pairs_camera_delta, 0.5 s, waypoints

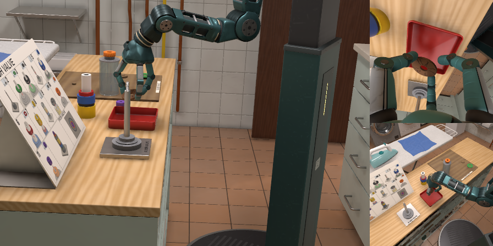R -149 -94 1872, -8 95 29, 95 16 -26, 51, tips 0 -39 152, 20 12 149, -34 20 152. Base. Camera 618, 4 -95 -32

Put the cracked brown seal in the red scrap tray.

position x=-2 y=+49 z=+11 rotation rx=+0.1 ry=-0.1 rz=+0.1 grip=-14 thumb thumb_x=+0 thumb_y=+11 thumb_z=-3 index index_x=+0 index_y=+0 index_z=-1 middle middle_x=+15 middle_y=-8 middle_z=-4 | base forward=+0 left=+0 turn_left=+0.0
